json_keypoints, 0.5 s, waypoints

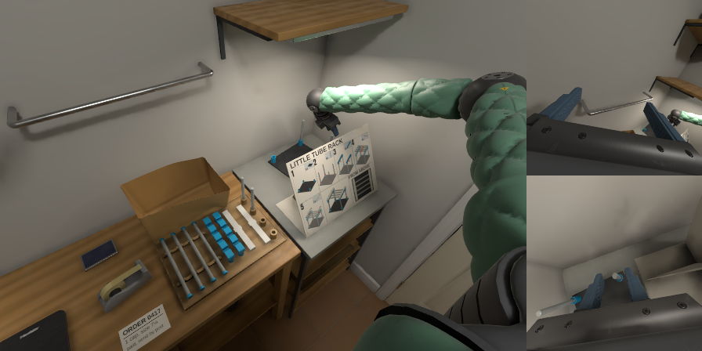R 860 -651 188, 6 -55 -83, -99 -11 0, 38. L 620 331 680, 91 -40 -7, -39 -92 6, 110. Base. Head -22 45. Camera 137 -30 811, 65 -26 -71, -37 -93 0
{"right": {"points": [852.6, -585.5, 287.9, 888.9, -648.0, 187.8, 831.4, -654.3, 187.6]}, "left": {"points": [509.9, 378.8, 688.7, 594.0, 271.4, 684.0, 645.3, 390.6, 676.2]}, "base": [0.0, 0.0, 0.000], "head": [-0.381, 0.781]}

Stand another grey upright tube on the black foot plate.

{"right": {"points": [778.9, -435.3, 335.6, 843.0, -469.0, 235.7, 798.0, -505.2, 235.7]}, "left": {"points": [510.3, 379.5, 688.1, 594.4, 272.1, 683.5, 645.7, 391.3, 675.6]}, "base": [0.1, -0.1, 0.000], "head": [-0.379, 0.780]}
